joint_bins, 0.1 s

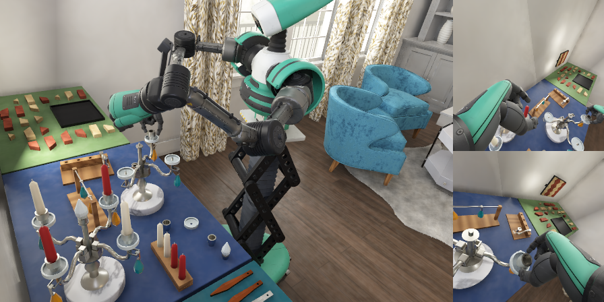R joints 94 27 -105 108 55 -91 120, 467 -54 266, 2 5 -100, 83 -56 -1, 24, tips 15 20 124, 15 74 125, 6 44 74, -10 41 66, -22 40 59. L joints 70 46 -11 60 84 -99 11, 548 369 542, -11 -67 -73, -99 15 1, 22, tips 15 -21 124, 15 -73 126, 6 -43 74, -10 -40 66, -21 -39 59. Torso joints 407. Base. Camera 562 1089 891, -29 -80 -52, -95 29 9

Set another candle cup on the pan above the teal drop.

129 129 130 129 130 126 127 63 128 128 128 128 128 128 128 128 128 128 128 128 128 128 128 102 137 135 158 123 140 148 74 128 128 128 128 127 128 128 128 128 128 128 128 128 128 128 128 128 128 128
